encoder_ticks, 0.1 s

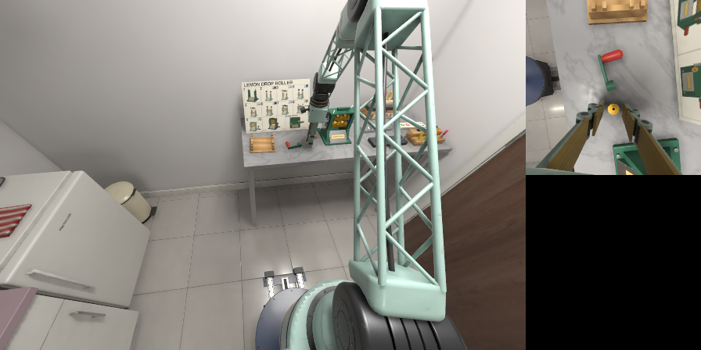R joints 12 52 88 0 40 -87, 885 -180 35, -1 0 -100, 97 -26 -1, 46. Torso joints 166. Base. Camera 57 201 741, 64 -8 -76, -12 -99 0
2183,2642,3050,2048,2504,1059,46,166,0,0,2048

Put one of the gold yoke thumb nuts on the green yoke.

2184,2644,3053,2047,2494,1059,46,166,0,0,2048
